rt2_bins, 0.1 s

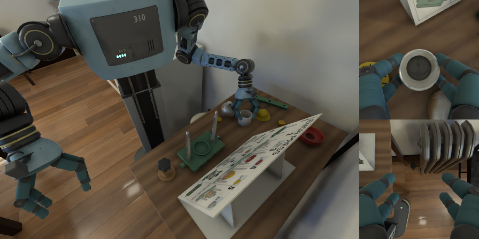R 444 -277 260, 49 10 -86, 20 -98 0, 69, tips 19 -43 131, 19 42 131, -19 43 131, -19 -42 131. L 297 391 43, 50 -17 -85, -33 -94 0, 44, tips 19 30 130, 19 -30 131, -19 -30 131, -19 31 131. Base. Camera 677 -77 620, -64 23 -73, 42 91 -7

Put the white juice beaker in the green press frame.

0 128 128 128 128 128 128 97 128 128 128 128 128 128 128 128 128 128 128 128 131 126 135 128 128 127 189 128 128 128 128 128 128 128 128 128 128 128 128 128 128 128
